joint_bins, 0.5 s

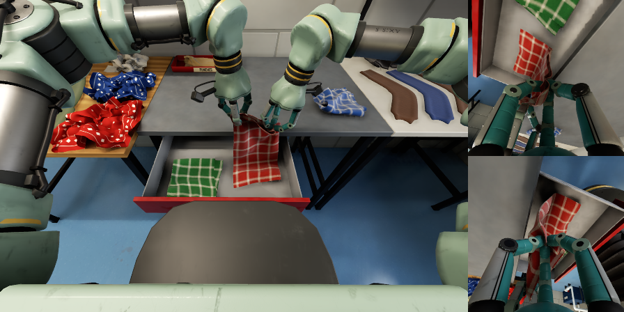R joints 107 35 -99 102 -102 94 48, 494 -117 849, 2 17 -98, -98 18 1, 2, tips 0 -10 143, 9 4 142, -7 2 142. L joints 107 15 -94 91 -103 98 105, 495 -10 875, 2 -14 -99, 50 86 -11, 0, tips 0 8 144, 6 -7 144, -7 1 143. Torso joints 174. Base. Head 0 52. Camera 101 -1 1203, 62 0 -79, 0 -100 0

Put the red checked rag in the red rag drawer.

120 126 126 121 119 118 129 30 128 128 128 128 128 128 128 128 128 122 126 124 119 122 121 125 46 128 128 128 128 128 128 128 128 128 128 128 128 128 128 128
